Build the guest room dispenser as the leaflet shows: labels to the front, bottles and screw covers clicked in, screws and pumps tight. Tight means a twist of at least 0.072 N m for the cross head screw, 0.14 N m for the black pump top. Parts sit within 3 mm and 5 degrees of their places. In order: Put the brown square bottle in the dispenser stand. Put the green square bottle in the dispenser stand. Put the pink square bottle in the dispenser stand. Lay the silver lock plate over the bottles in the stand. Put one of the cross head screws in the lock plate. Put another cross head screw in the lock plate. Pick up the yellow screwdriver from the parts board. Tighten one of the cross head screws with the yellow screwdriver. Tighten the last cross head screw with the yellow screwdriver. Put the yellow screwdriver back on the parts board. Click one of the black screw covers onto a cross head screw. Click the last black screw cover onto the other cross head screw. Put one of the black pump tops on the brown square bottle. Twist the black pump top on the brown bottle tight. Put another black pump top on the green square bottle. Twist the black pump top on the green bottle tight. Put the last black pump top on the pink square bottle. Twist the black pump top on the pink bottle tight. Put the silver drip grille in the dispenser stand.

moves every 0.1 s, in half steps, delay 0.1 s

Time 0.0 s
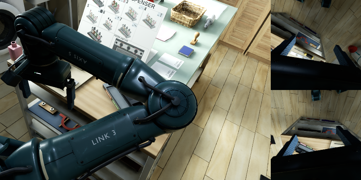C543 R462613350500600500402500518110e529570317 L402610373500600499402500519110e329572380

hold
B503498496
B511493486
B521485472
B531477459
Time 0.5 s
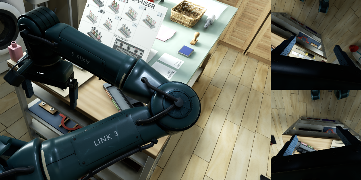C543 R465613351500600500402500521110e530570317 L406610375501600500402501521110e332572383

B540471448
B546466439
B550463433
B550461432
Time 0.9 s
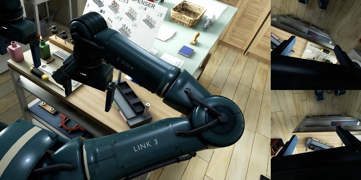C543 R491613354500600500407500536110e548570311 L436610387500600499407501536110e361572405

B549462433
B546465438
B540470445
B533476456
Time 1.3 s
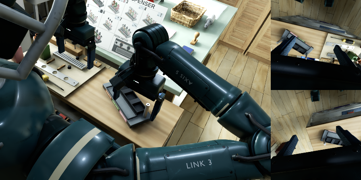C543 R525613352500600500416500554110e574570296 L479610396500600499416500555110e414572430

B523483469
B513491483
hold
hold
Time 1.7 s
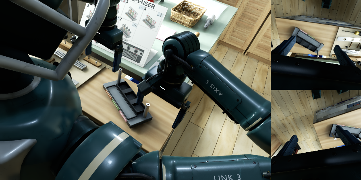C543 R535613350499600500419500559110e581570291 L491610396500600499420500560110e428572435

hold
hold
hold
hold
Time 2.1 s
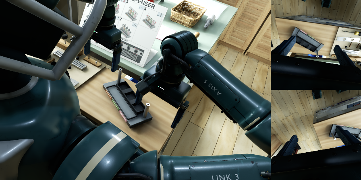C543 R534613350500600500419500559110e580570291 L490610396500600499420500559110e428572435

hold
E508501
E530504
E564508
E598513
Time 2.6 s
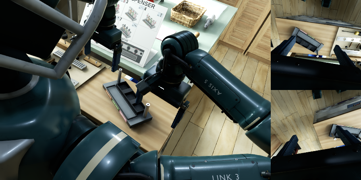C543 R534613350500600500419500559110e580570291 L491610396500600499420500559110e428572435

E624517
E635518
E630517
E609514
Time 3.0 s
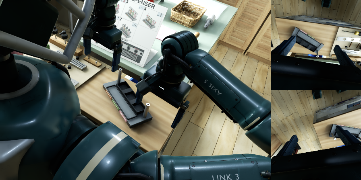C543 R534613350500600500419500559110e580570291 L491610396500600499420500559110e428572435

E575510
hold
hold
hold
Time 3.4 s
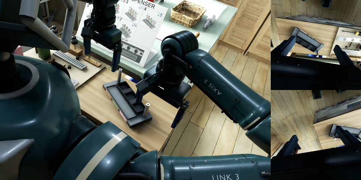C543 R534613350500600500419500559110e580570291 L491610396500600499420500559110e428572435

hold
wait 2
R502500500 L498500502
R510502496 L492504510500496500500e482490500
R522502494 L480508522500488500460e462486502
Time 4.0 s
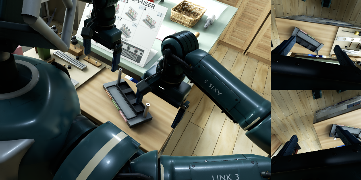C543 R535613350500600500419500559110e580570291 L490610397500600499419500559110e428572435

R540504488 L464516540500478500460e440496506
R560506482 L446524558500470500460e420514511
R580508475 L435530576500462500460e402526509
R592508471 L425532587500456500460
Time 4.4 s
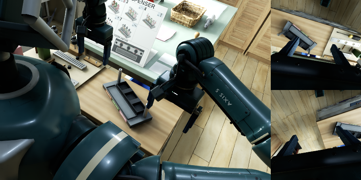C543 R545614347500600500419500559110e581574284 L482614406500600499410500544086e416572436

R598510469 L421534589500454500465
R598510469500502500500 L421534589500456500500
R588508473 L421536591500456500500
R572506477 L423536591500454502500
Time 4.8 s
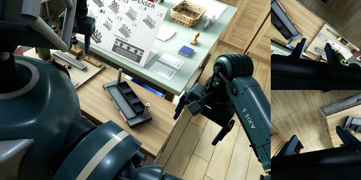C543 R565616341499600500420499560110e580581271 L465621425501600499401501514050e394579435

R552504486 L421534591502454502500
R534504492 L421534591502454500500
R516502496 L421534591500454500500e438516468
L423534591500456500500
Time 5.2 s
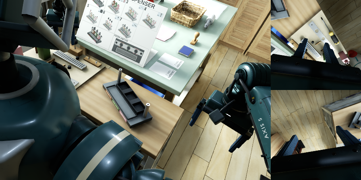C543 R574617338499600500420499560110e578584266 L448629444501600499402501480046e377586429

L423534591502456500500
L423536591502454500500
L423534591500454500500
L423534591500456500500
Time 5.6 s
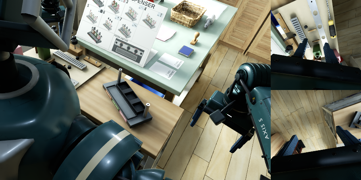C543 R575617338500600500420500560110e578584266 L432636462501600500414501449046e368589424

L423534591500456502500
L423536591502454502500
L425536589502456500500
L427536585502458500500
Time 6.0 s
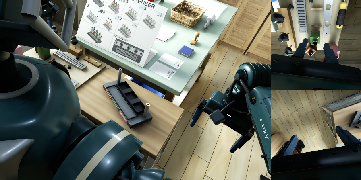C543 R575617338500600500420500560110e578584266 L415643481500600500435500424046e367591423

Re500502500 L441532572500464500500e524500518
L456530558500472500500e528498518
L474522538502482500500
L488516518502492500500
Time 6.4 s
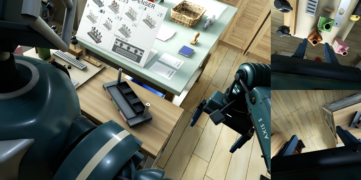C543 R575617338500600500420500560110e578584266 L402650495500600499455500410046e373591427

L498508506
hold
hold
hold
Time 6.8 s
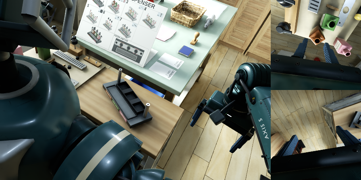C543 R575617338500600500420500560110e578584266 L402652496500600500456500410046e373592427

L500504498
L498512498500500500488
L496522496
L496528496
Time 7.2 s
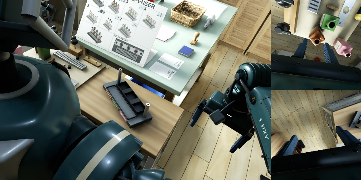C543 R575617338500600500420500560110e578584266 L402653496500600500456500410041e373592427

L496530496
L498528498
L500522500
L500514500
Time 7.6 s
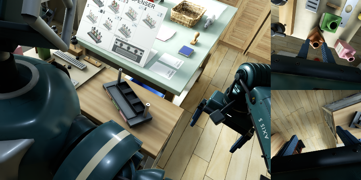C543 R575617338500600500420500560110e578584266 L401659495500600500456500410034e372594426

L500506500
hold
hold
L500500500500500500466
hold
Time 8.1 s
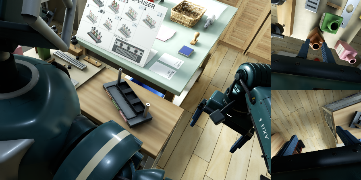C543 R575617338500600500420500560110e578584266 L401660495500600500456500410034e372594426

hold
hold
hold
hold
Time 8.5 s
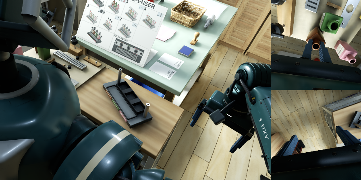C543 R575617338500600500420500560110e578584266 L401660495500600500456500410020e372594426

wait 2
L500490500
L500478500
L500454500
L500430500
L500408500
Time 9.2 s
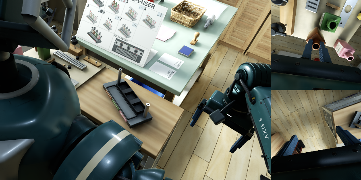C543 R575617338500600500420500560110e578584266 L401656495500600500456500410020e372593426

L502394498
L506404496
L514424492
L532454484500498500500
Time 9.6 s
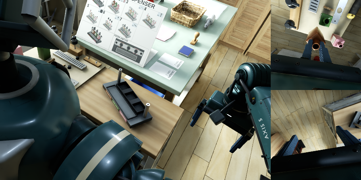C543 R575617338500600500420500560110e578584266 L402636495501600500456500410020e372589426

L552476474
L574492461500496500500
L588498455e512492508
L598502451498496500500
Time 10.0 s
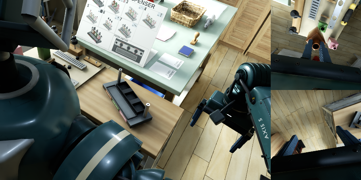C543 R575617338500600500420500560110e578584266 L412629490500600501458501409020e373587426

L602502449
L602504447500496500500
L604502445
L606502445500496498500
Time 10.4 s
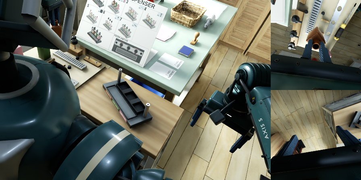C543 R575617338500600500420500560110e578584266 L435630478500600500460500408020e380586430

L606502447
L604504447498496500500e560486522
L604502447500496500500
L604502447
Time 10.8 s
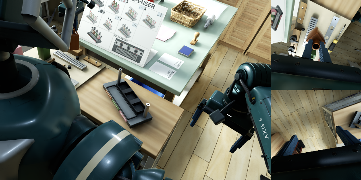C543 R575617338500600500420500560110e578584266 L454630468500600500462500407020e388585434

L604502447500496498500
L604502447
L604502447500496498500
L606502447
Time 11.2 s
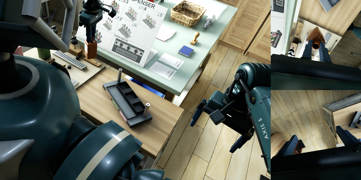C543 R575617338500600500420500560110e578584266 L476631457500600500465500406020e404583437

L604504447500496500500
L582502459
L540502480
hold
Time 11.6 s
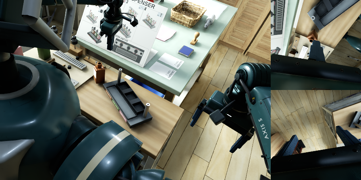C543 R575617338500600500420500560110e578584266 L497631447500600500467500406000e422583437

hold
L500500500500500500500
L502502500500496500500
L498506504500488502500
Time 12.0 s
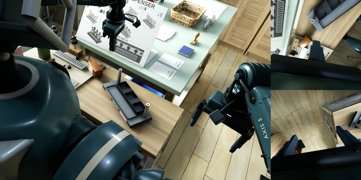C543 R575617338500600500420500560110e578584266 L498631447500600500467500405000e423583437

L490512510500474502540
L484520516500454504540
L478530520500436506540
L474536524500422506540
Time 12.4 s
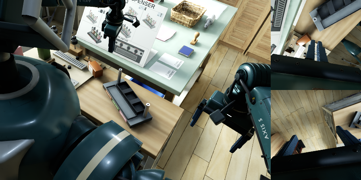C543 R575617338500600500420500560110e578584266 L496634449498600500491500400016e422584438

L472540528498416506540
L472540528498414506536
L472540528496412506500
L474538526496414506500
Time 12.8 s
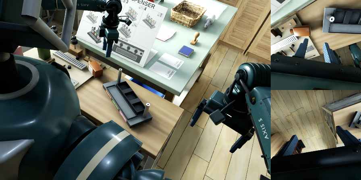C543 R575617338500600500420500560110e578584266 L491642454495600497543500410048e420587438

L474540526494412506500
L474540526494412504500
L474540526494412502500
L474540526494414502500e480514502
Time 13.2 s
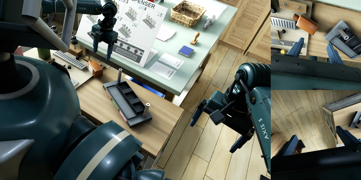C543 R575617338500600500420500560110e578584266 L485650459495599489588499452066e418591438

L476540526492414502500
L478540528492412500500
L480538526494416498500
L480534524494424498500
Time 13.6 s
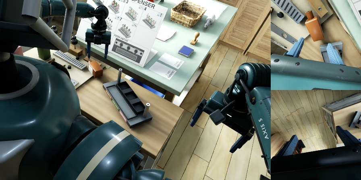C543 R575617338500600500420500560110e578584266 L479659465504598483598500521066e411596438

L484528522496438498500
L490520516496456498500
L494512508498474500500
hold
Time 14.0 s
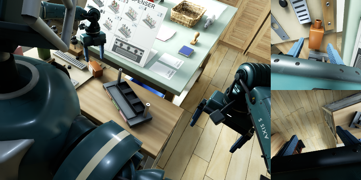C543 R575617338500600500420500560110e578584266 L477664469512598483583500556066e408598438

L498500500500498500500
hold
hold
L502504500
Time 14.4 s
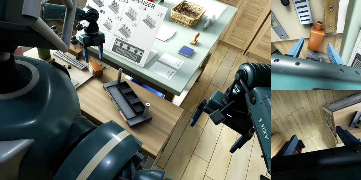C543 R575617338500600500420500560110e578584266 L476665469513598483580500560066e407598438

L502512498
L502520498
L502528496500500500489
L502530498
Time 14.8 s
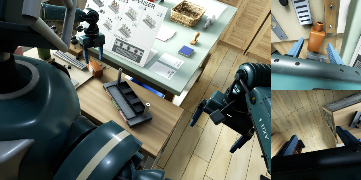C543 R575617338500600500420500560110e578584266 L476667469512598483580500560066e408599438

L502532498
L502528500
L500528500
L500526500
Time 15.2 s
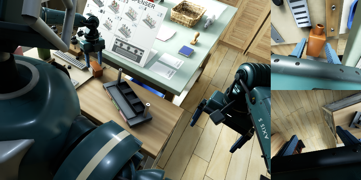C543 R575617338500600500420500560110e578584266 L477673469512598483580500560055e409602438

L500524500
L500518500
L500512500
L500506500
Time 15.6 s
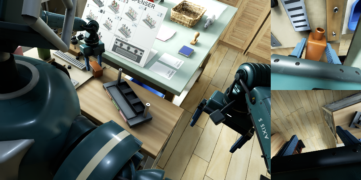C543 R575617338500600500420500560110e578584266 L477678469512598483580500560055e410604437

hold
hold
L500500500500500500460
L500500500500500500460
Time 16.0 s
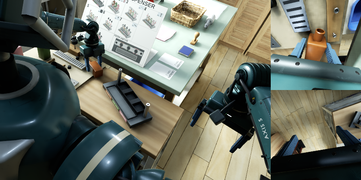C543 R575617338500600500420500560110e578584266 L477679469513598483580500560055e410605437

L500500500500500500460
L500500500500500500460
L500500500500500500490
L500500500500500500490
L500500500500500500490
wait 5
Le494514496
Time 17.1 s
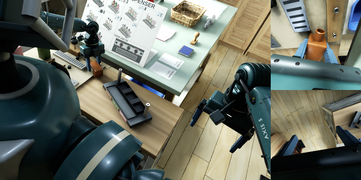C543 R575617338500600500420500560110e578584266 L477679469513598483580500560044e410605437

Le496534494
L500500500e494542490
Le498538490
L502500500502500500500e498536490
